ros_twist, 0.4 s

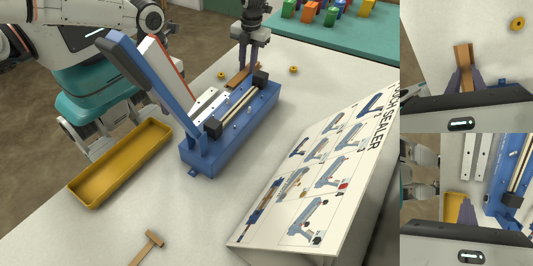R 370 -1 909, 0 0 -100, 100 8 0, 0. L 367 396 818, 0 0 -100, 100 8 0, 29. Camera 804 -300 1385, -48 46 -75, 74 67 -6

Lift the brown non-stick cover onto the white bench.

right_twist: {linear: {x: 0.000, y: 0.000, z: 0.000}, angular: {x: 0.00, y: 0.00, z: 0.00}}
right_gripper: {position: 0.000}
left_twist: {linear: {x: 0.000, y: 0.000, z: 0.000}, angular: {x: 0.00, y: 0.00, z: 0.00}}
left_gripper: {position: 0.042}
